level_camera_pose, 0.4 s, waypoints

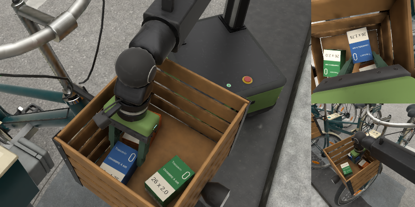R -59 699 370, -10 98 -15, -86 -1 51, 62. Camera 1469, 1 81 59, 100 -1 0
R485675343490598485414499551062

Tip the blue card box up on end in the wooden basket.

R485663343489598485414499551061
